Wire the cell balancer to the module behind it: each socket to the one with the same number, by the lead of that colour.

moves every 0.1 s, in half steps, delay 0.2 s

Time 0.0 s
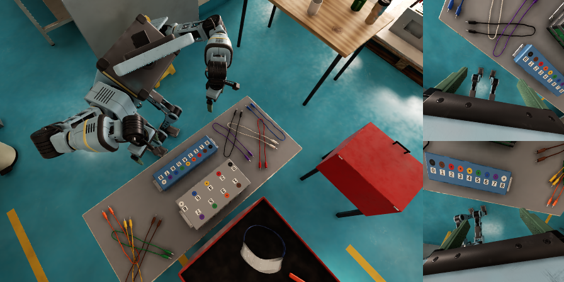C567 R438724333500600500456500410110e362684326 L508730398500600500456500410110e507692474

hold
R500496500 L500496500
R500490500e498488503 L500488500e504502498
R499480502e497476505 L499478502e505498496
R499468502e497466505 L499470502e502488497
R500460500e497460505 L500462500e500480496
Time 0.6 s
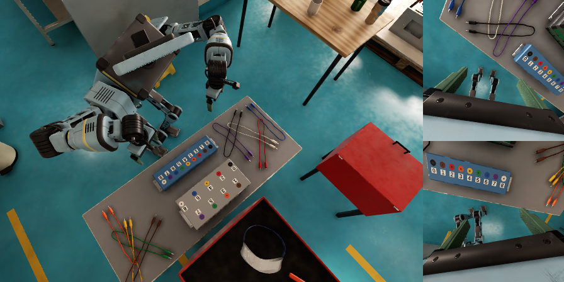C567 R438722333500600499456500410110e362683327 L508728398500600500456500410110e507692474

R500452500e497452508 L500452500e497472493
R500450500498500499500e496450510 L500448500e494468494
R500452500e497452508 L500452500499500497500e493466496
R500456500e498456506 L500458500e495466497
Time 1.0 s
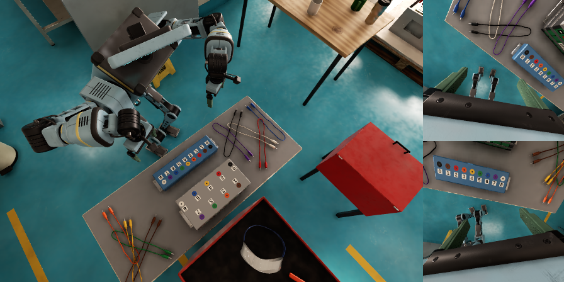C567 R438713333500600499456500410110e362674328 L508718398500600500456500410110e507688473

R500458500e497458505 L500458500500500500500e495466497
R498462499e497458505 L500460500e494466498
R498460499e497458505 L500460500e494466498
R500460500e497456505 L500460500e494464498
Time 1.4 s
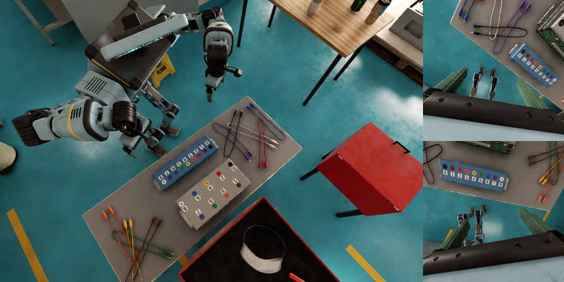C567 R438703333501600499456499410110e361664330 L508708398501600500456500410110e506680472

R500458500501500498500e497454505 L498456499e494462498
R500454500e496450507 L500454500e491458499
R497454501e497450508 L499454502498500499500e490458501
R499460502e497454505 L499462502e492462502
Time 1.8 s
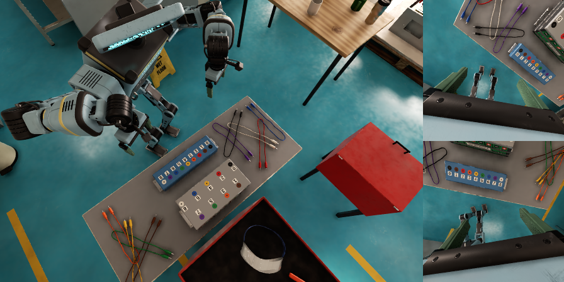C567 R437693333501600499456500410110e361655331 L508699398501600500456500410110e504672471

R499460502e497454505 L500460500e490460501
R500458500498500499500e496450507 L498456499e485458498
R498458499e495448508 L497456501501500498500e485458498
R498458499e497448508 L499458502e484458499
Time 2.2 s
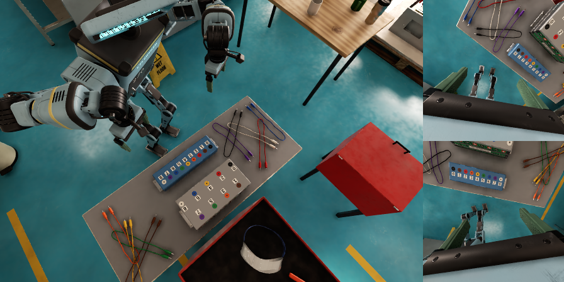C567 R437685333501600499456500410110e360644332 L508691399502600499456500410110e502663472

R499458502e496448510 L500458500e481456500
R500458500e496448510 L500458500e479456499
R500460500e496448510 L500462500e477460499
R500460500e497446512 L500462500e473458497
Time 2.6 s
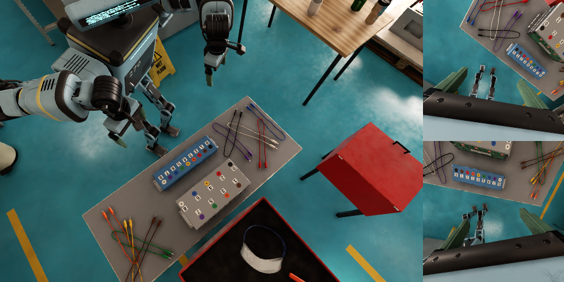C567 R437675333502600499456499410110e359633334 L507680399502600499456500410110e498653471

R500466500e500450512 L500468500e470464495
R501476498e502452511 L503478499501500503500e467470493
R505486496502500501500e505460510 L504488498e466478490
R505498496501500503500e510480504 L505500496e478492490
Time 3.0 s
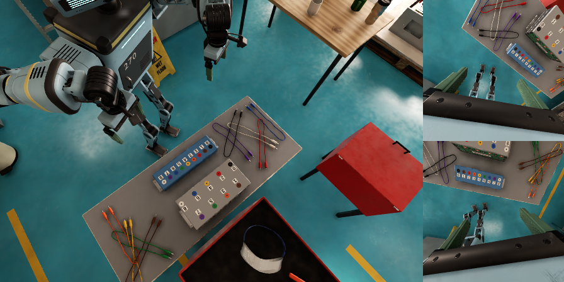C567 R437667333501600499456499410110e359621337 L507672399502600500456501410110e492645470

R506504499501500503500 L504508498502500501500
L503506499
hold
R497492501
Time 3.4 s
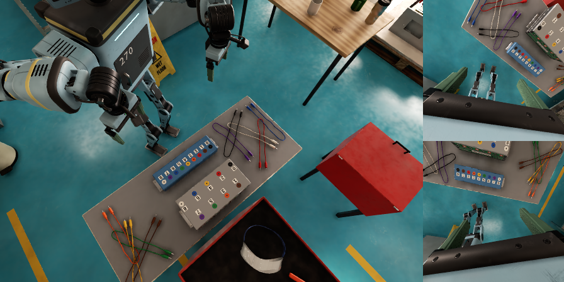C567 R438667333499600500456499410110e361616338 L508673398500600501456501410110e487643468

hold
B502499497
B508495487
B518488471
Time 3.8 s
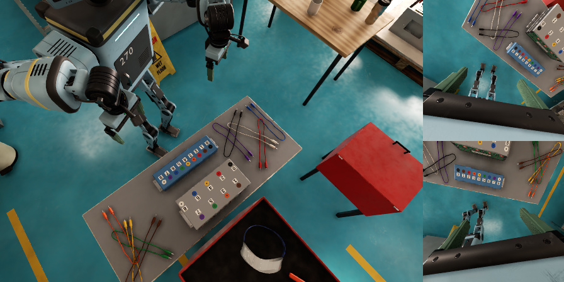C567 R438666333500600500456499410110e361616338 L508672398500600500456501410110e487643468

B528481456
B535475444
L503502490 B540471436
B543469430
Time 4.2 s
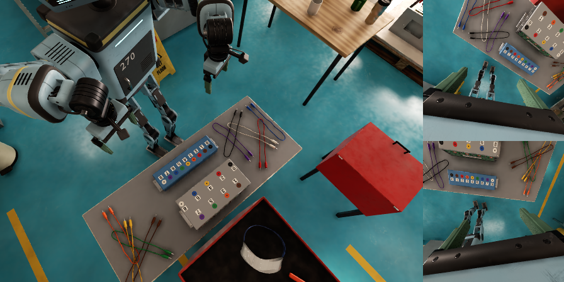C567 R431666320500600499447499415110e356616334 L507672379501600500448500415110e492643454

B542470430
B539472436
B534475443
B527480455
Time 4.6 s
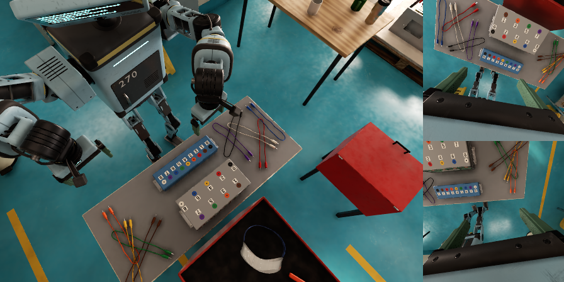C567 R412666294500600500431500428110e341616324 L499672335500600500431501428110e499643414

B519487469
B509494485
hold
hold
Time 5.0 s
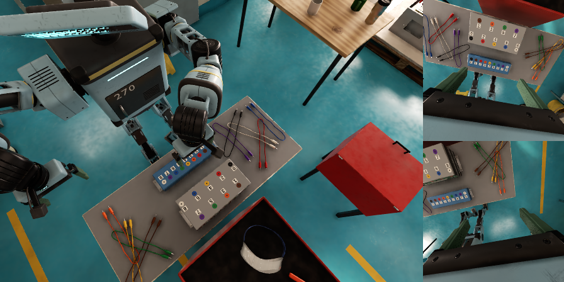C567 R397666281500600500423500437110e330616319 L489672311501600501423501437110e499643386

hold
hold
hold
hold
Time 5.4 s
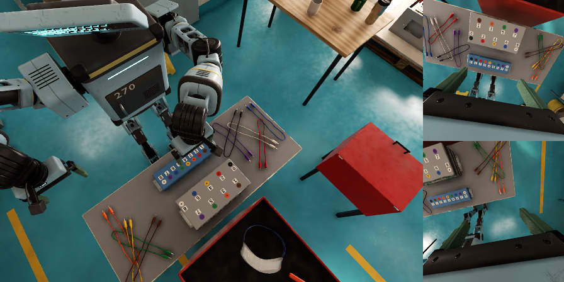C567 R398666283500600499423499437110e329616319 L489672313501600500423500437110e499642385

hold
R500500502 L500500502
E512500
E538500
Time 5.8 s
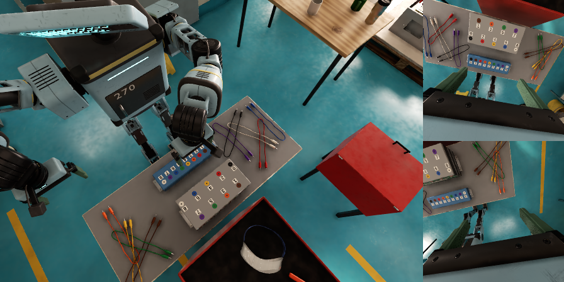C567 R398666282500600500423499437110e329616319 L489672312501600500423500437110e499643385

E571500
E595500
E602500
E587500
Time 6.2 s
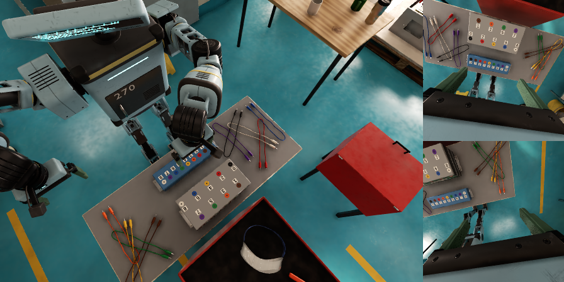C567 R398666282500600500423499437110e329616319 L489672312501600500423501437110e499643385

E556500
hold
hold
hold
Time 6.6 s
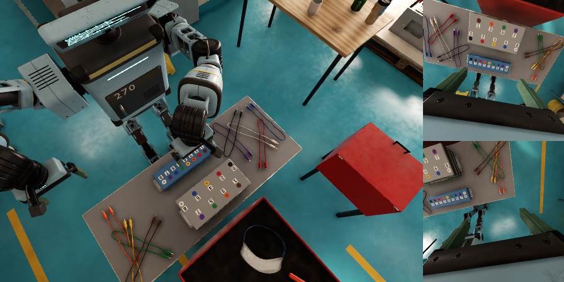C567 R398666282500600500423499437110e329616319 L489672312501600500423501437110e499643385

hold
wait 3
R497500497
R488502493498502499500
R477508487497506497500
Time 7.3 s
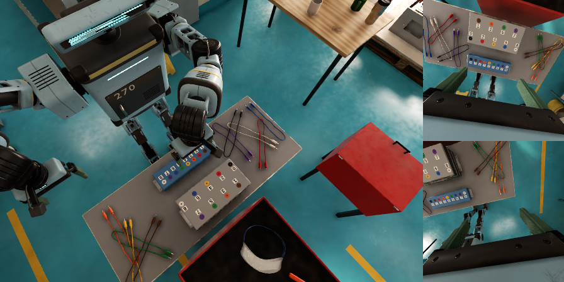C567 R398666282500600500423499437110e329616319 L489672312501600500423501437110e499643385

R467512478495508496500
R458518473493508496500e464520506
R447526470491510495500e454526509
R443534466492512494500e448536506
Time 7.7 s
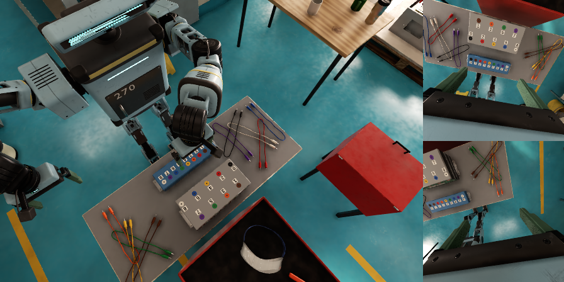C567 R392668278502600497420499440110e325619319 L489672312501600500423500437110e499643385

R440542466491512492500e444546505
R441556467491510492500e443558503
R450564469492508491500e445566501
R462574474493504489500e450576498
